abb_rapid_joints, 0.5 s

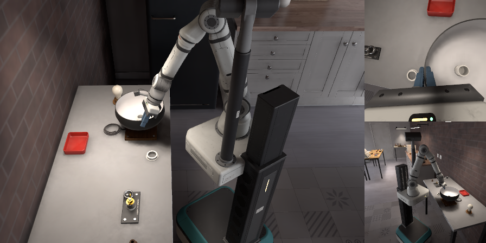R joints -49 15 140 79 14 81, 290 352 149, 6 45 -89, 96 -28 -8, 5. Torso joints 568. Base. Camera -765 840 1191, 62 -42 -67, -54 -84 2
MoveAbsJ [-49.5,14.5,139.7,79.2,14.3,81.1], vmax, fine, tool0;
g_MoveTo 5.3;
Set_torso [567.7];
Set_base [0.0,0.0,0.0];

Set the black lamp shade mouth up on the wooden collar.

MoveAbsJ [-49.9,14.8,140.1,82.5,13.4,77.8], vmax, fine, tool0;
g_MoveTo 0.0;
